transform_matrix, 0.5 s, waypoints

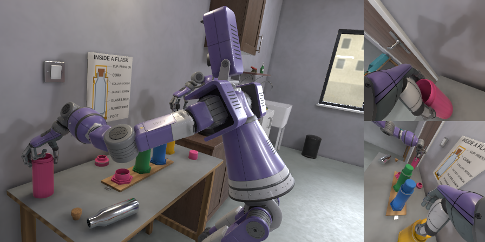R 446 -240 296, 0 0 -100, 54 84 0, 47, tips 15 16 124, 24 78 125, 6 78 125, -10 41 66. L 598 472 137, 0 0 -100, -50 -87 0, 66, tips 15 -5 125, 24 -86 125, 6 -86 125, -10 -40 65. Base. Camera -240 931 571, 47 -85 -24, -85 -51 13
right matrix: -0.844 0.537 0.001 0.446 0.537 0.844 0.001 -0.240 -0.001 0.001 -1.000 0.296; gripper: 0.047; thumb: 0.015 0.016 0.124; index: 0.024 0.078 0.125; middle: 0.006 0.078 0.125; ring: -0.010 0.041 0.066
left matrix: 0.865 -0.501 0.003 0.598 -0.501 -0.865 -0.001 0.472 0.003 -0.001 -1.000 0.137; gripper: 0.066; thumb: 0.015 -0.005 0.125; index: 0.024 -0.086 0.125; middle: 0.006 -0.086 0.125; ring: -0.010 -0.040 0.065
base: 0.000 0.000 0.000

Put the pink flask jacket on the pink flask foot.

right matrix: -0.840 0.543 0.003 0.446 0.543 0.840 0.001 -0.240 -0.002 0.002 -1.000 0.296; gripper: 0.046; thumb: 0.016 0.015 0.124; middle: 0.007 0.077 0.125
left matrix: 0.864 -0.503 -0.008 0.584 -0.503 -0.864 0.003 0.447 -0.009 0.001 -1.000 0.167; gripper: 0.051; thumb: 0.017 -0.031 0.123; index: 0.023 -0.072 0.125; middle: 0.006 -0.072 0.122; ring: -0.010 -0.040 0.059
